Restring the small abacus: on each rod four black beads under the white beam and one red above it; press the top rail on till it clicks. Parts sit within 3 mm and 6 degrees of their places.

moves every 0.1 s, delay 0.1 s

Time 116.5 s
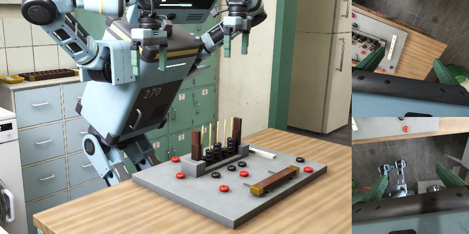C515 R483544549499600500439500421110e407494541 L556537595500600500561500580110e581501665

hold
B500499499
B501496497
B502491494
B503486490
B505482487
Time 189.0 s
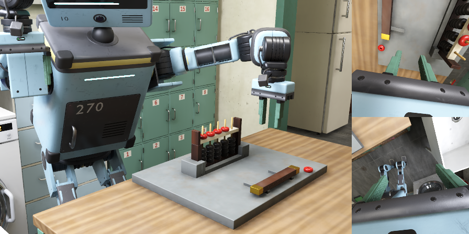C515 R409544491500600500416500446110e335494509 L574581524499600500430499571040e571530601

L542532485
L538536486e496514475
L534538487
L524535491
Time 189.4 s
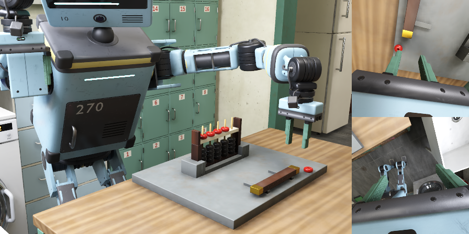C515 R409544491499600500416500446110e335494509 L592595517499600500430499571040e569536591

L514530495
L506518498
hold
hold
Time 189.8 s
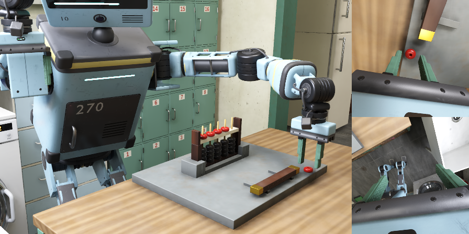C515 R409544491499600500416500446110e335494509 L600607515499600500430500571040e568543584

L500500500
L500502500
L501509500
L501515501
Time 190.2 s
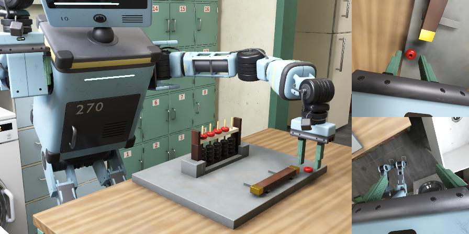C515 R409544491499600500416500446110e335494509 L600607515500600500430500571040e568543585

L500511501
hold
L500500500
hold
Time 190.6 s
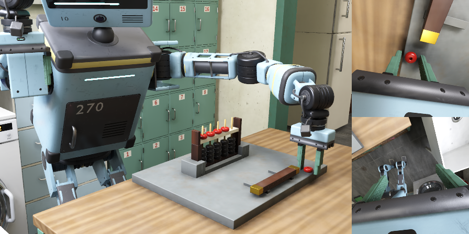C515 R409544491499600500416500446110e335494509 L600611515500600500430500571040e568545585

L500500500500500500482
hold
hold
hold
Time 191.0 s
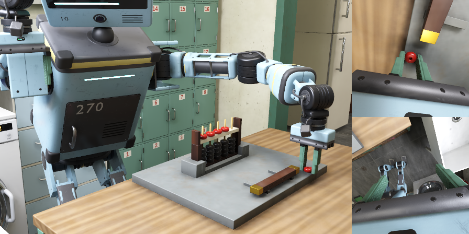C515 R409544491499600500416500446110e335494509 L600611515500600500430500571025e568545585

L498498500
L491488504500500500496
L483476509
L473469514
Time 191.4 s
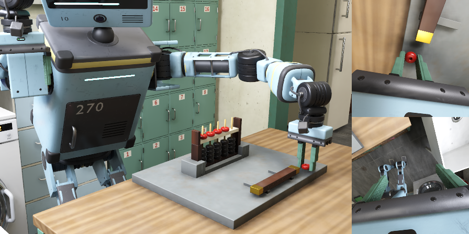C515 R409544491499600500416500446110e335494509 L597608516500600500430500571025e569544586

L465468517
L461468520
L460470520
L460471520
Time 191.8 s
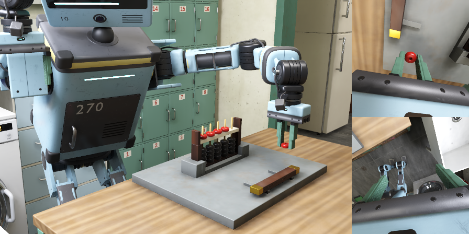C515 R409544491499600500416500446110e335494509 L582594524501600499430501571025e572536599

L459472520e500484521
L458473521
L458474521
L457476521
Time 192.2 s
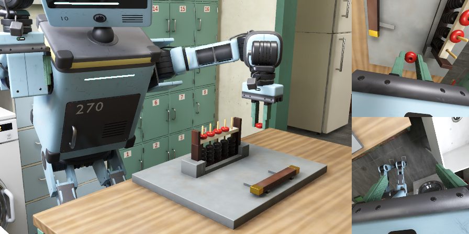C515 R408544491499600500416500446110e335494509 L564582533501600499430501571025e572530609

L458480521
L467490516501500500500
L479500510
L490503504
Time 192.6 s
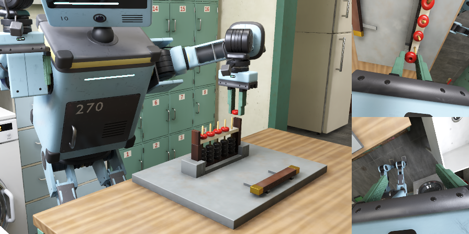C515 R408544491500600500416500446110e335494509 L549575541501600500430501571025e572527614

L497502501
hold
hold
L500501500
L500503501
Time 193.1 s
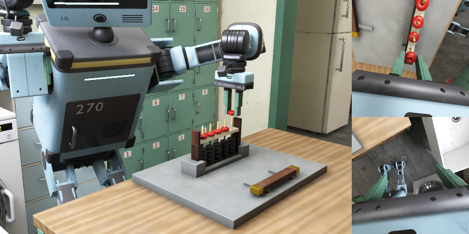C515 R409544491499600500416500446110e335494509 L547576541501600500430500571025e572527614

L500506501
L500510500
L500517500e501504501
L500522500e501505500
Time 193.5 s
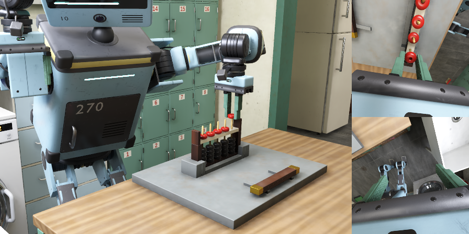C515 R409544491499600500416500446110e335494509 L547579542500600500430500571025e572529614

L500519500
L500513500
L500507500
hold
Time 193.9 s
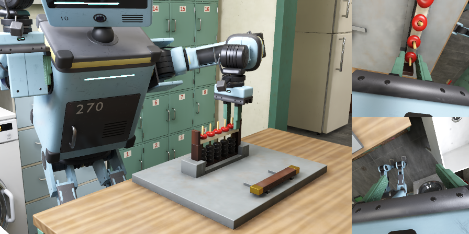C515 R409544491499600500416500446110e335494509 L547587542500600500430500571025e573531614

hold
L500500500500500500515
hold
hold
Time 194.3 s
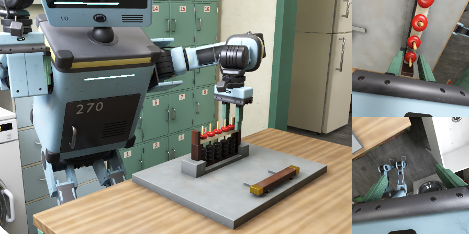C515 R409544491499600500416500446110e335494509 L547587542500600500430500571040e573531614

hold
L500497500
L501486499
L502473496
L505466486
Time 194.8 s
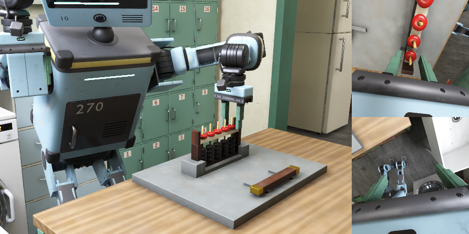C515 R409544491499600500416500446110e335494509 L547584542500600500430500571040e572530614

L509469475
L514484464e494489470
L516501458e493494464
L517515457e493501463
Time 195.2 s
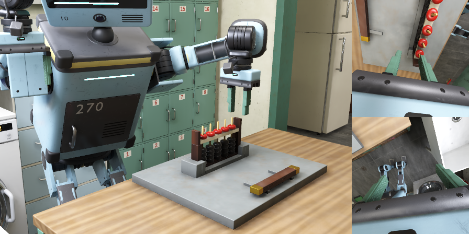C515 R408544491499600500416500446110e335494509 L551573532500600500430500571040e570525606

L517522458500500500500
L516526460
L515529461
L515531462499500500500
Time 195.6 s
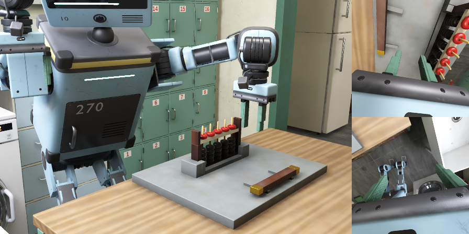C515 R409544491499600500416500446110e335494509 L558581513500600501430499571040e567527589

L515533464
L514534465
L513534467
L510530475
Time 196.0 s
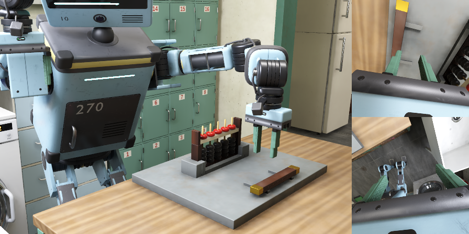C515 R409544491499600500416500446110e335494509 L564594497499600501430499571040e562535574

L507524484
L504513492
L501505498
hold
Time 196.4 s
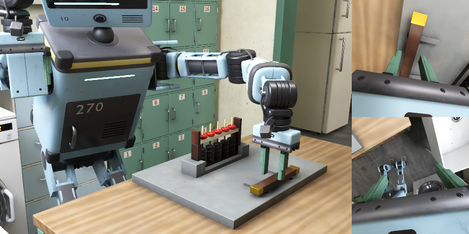C515 R409544491499600500416500446110e335494509 L567604490500600501430499571040e556542565

hold
L500507500
L500513500
L500515500
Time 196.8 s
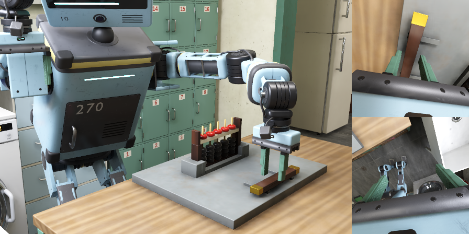C515 R408544491499600500416500446110e335494509 L567605490500600500430500571040e557542565

L500512500
L500507500
hold
hold
